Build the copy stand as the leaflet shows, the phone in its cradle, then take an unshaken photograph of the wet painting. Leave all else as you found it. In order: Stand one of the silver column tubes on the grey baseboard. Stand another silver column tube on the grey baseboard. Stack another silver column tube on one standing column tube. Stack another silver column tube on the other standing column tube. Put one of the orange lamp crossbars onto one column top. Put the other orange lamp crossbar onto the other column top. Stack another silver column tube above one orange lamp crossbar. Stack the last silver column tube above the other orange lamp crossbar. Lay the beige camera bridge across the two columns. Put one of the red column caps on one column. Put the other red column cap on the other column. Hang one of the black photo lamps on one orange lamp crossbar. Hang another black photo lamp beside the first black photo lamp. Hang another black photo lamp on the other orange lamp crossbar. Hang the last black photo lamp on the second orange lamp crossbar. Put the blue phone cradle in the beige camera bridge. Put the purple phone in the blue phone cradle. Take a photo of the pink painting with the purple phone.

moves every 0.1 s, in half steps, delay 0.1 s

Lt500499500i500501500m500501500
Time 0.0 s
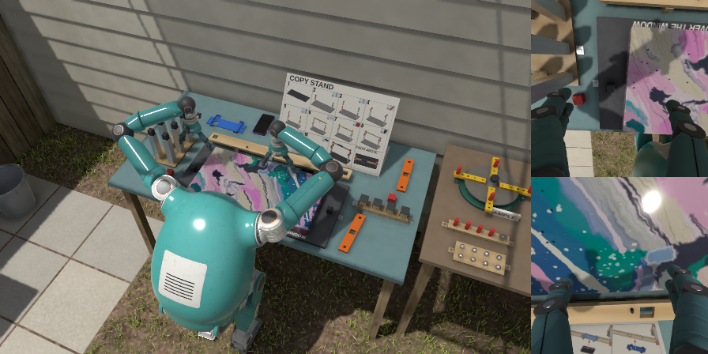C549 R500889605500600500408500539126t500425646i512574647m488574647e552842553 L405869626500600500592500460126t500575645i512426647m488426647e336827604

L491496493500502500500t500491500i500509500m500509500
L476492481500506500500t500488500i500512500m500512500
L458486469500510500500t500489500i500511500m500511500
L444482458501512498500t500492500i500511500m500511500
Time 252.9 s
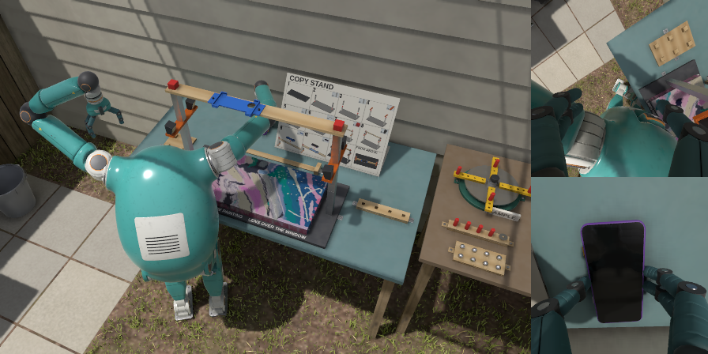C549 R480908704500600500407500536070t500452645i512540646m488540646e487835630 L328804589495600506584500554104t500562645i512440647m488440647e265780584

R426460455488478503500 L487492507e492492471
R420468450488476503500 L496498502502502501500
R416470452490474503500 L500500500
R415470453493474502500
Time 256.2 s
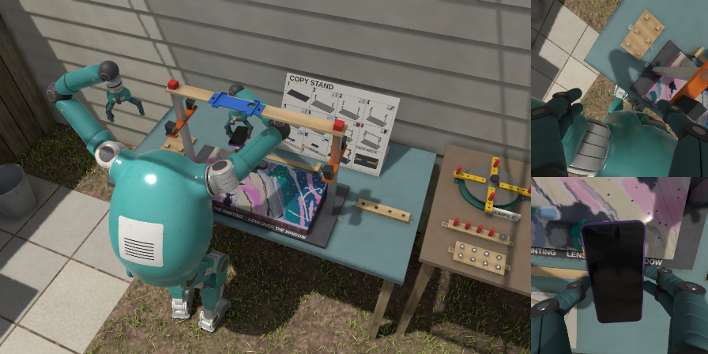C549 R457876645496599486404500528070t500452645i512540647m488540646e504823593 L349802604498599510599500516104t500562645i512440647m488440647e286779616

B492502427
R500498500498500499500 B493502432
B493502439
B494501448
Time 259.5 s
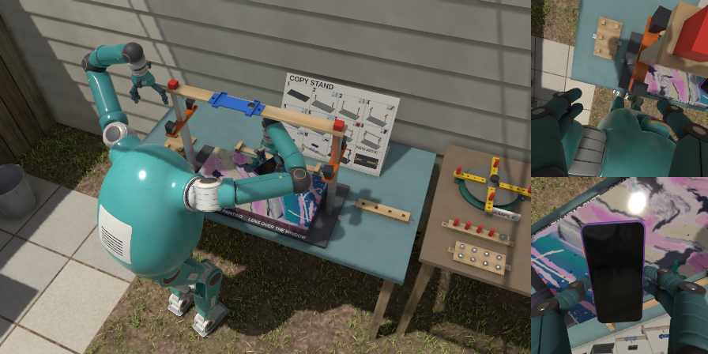C549 R489865583493600494433500574070t500452645i512540647m488540646e518815520 L375787607502599510598500479104t500562645i512440647m488440647e318763638

R478488422501526498500e508480428
R475472432500526500500e504470440
R468464434500526500500
R461444439500526500500
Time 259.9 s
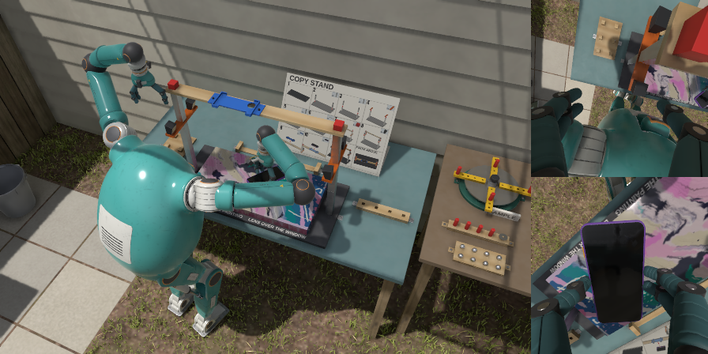C549 R485863568494600496447500585070t500452645i512540647m488540646e520810503 L375787607502599510598500479104t500562645i512440647m488440647e318763638

R456428443500528500500
R455414454500526500500
R454408464499524502500
R455402473499524502500
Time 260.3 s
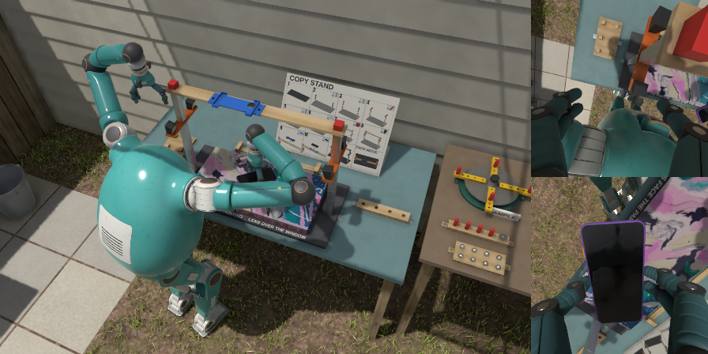C549 R475846555494600498467500594070t500452645i512540647m488540646e519801495 L375787607502599510598500479104t500562645i512440647m488440647e318763638

R458400479499522502500
R460398486500518500500
R461396492500518500500
R462396496500518500500e487444543 Le500500500
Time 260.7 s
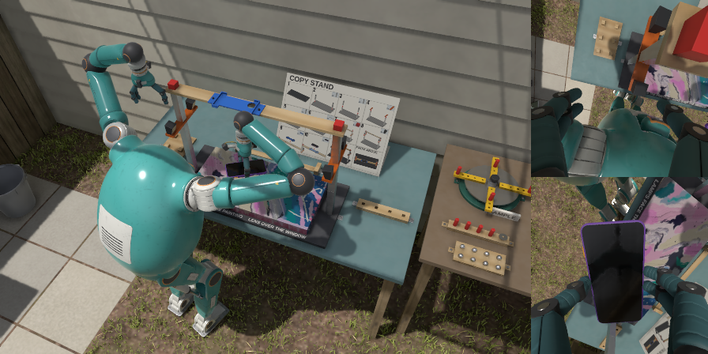C549 R466825551494600499482500598070t500452645i512540647m488540646e518791498 L375787607502599510598500479104t500562645i512440647m488440647e318763638

R463396499499516502500e483442545
R465396503499516502500e478438544
R465396506498516499500e473428535
R465396508500516497500e466424534
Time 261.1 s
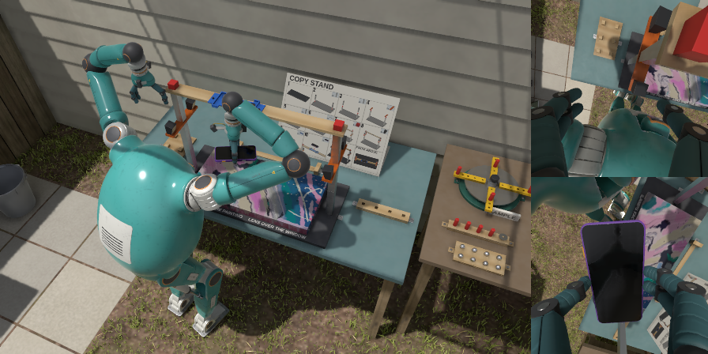C549 R458803551494600500495500600070t500452645i512540647m488540646e515779507 L375787607502599510598500479104t500562645i512440647m488440647e319763638

R467398512500516497500e463428532
R468398518500516500500e457428525
R470400522500518500500e450426522
R471402528500520497500e438416507
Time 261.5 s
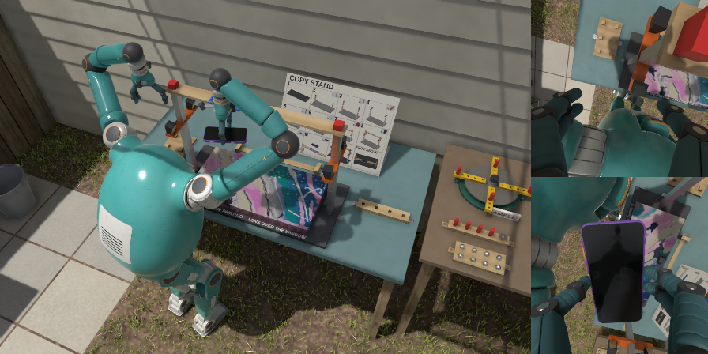C549 R451781554495600500507501600070t500452645i512540647m488540646e506762514 L375787607502599510598500479104t500562645i512440647m488440647e318763638

R471406533501520496500e426408490
R477428543501522496500e429422493
R485454549501524496500e444448507
R497498556501524496500e470480525
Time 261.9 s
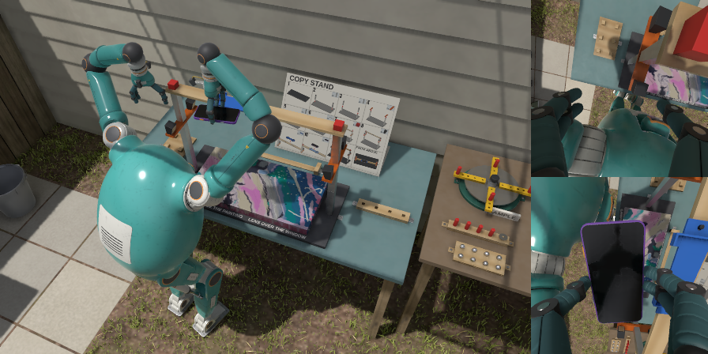C549 R446764562498600500523501597070t500452645i512540647m488540646e492745514 L375787607502599510598500479104t500562645i512440647m488440647e318763638

R506534558500524497500
R507546546500518497500
R506538528501512498500
R503520512
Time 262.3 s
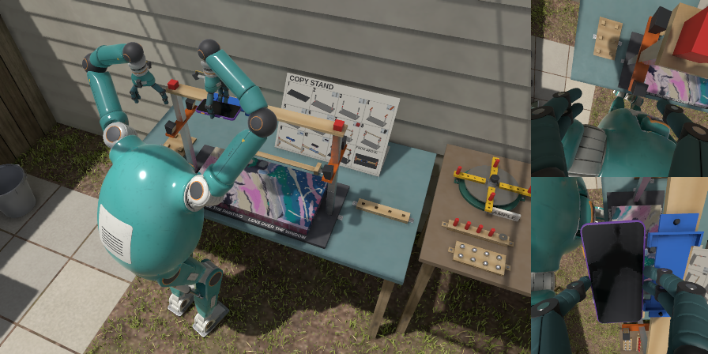C549 R447770573501600499538501593070t500452645i512540647m488540646e488743520 L375787607502599510598500479104t500562645i512440647m488440647e319763638

hold
hold
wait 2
R514500518502500497500
R529502538506500492500
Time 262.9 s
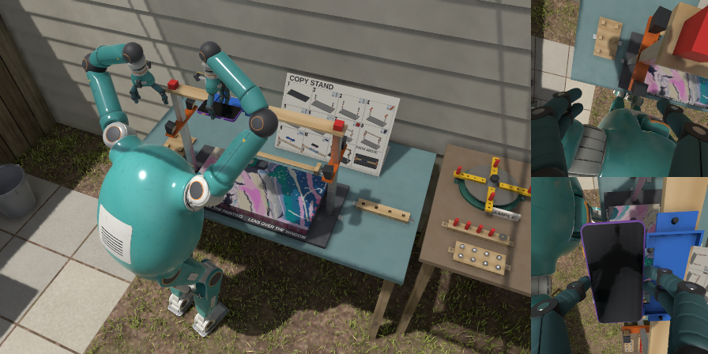C549 R447772574501600500539500592070t500452645i512540647m488540646e489744520 L375787607502599510598500479104t500562645i512440647m488440647e319763638

R539502554510500490500
R544502560511500489500e496502518 L500500500
R544502560511502489500
R541504555511502489500
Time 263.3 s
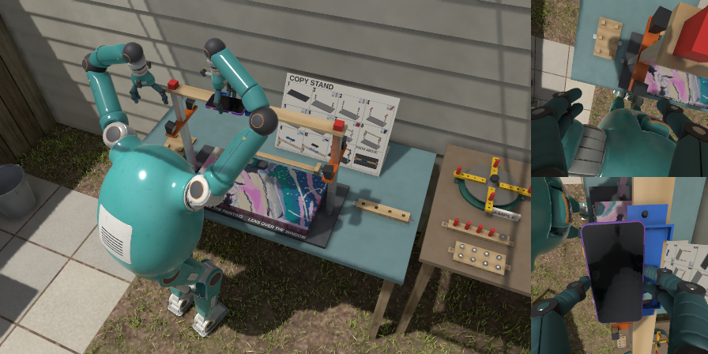C549 R453772583506600505539493592070t500452645i512540647m488540646e489745524 L375787607502599510598500479104t500562645i512440647m488440647e318763638

R527514537508500493500
R510520516
R499514504501500498500
R496504502
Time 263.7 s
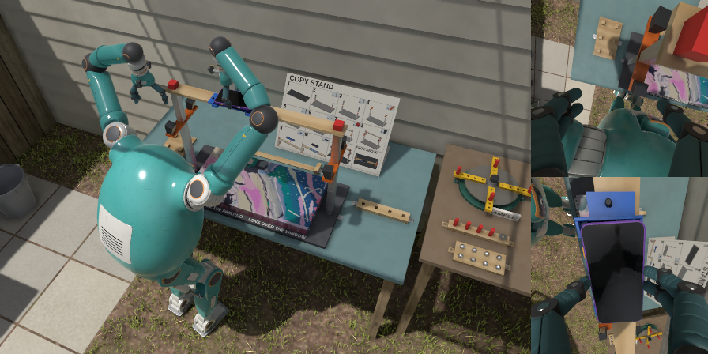C549 R461775593512599511539485591070t500452645i512540647m488540646e490747527 L375787607502599510598500479104t500562645i512440647m488440647e318763638

R493500502
R493500502502500501500
R496502502502500504500
R500502500502500507500
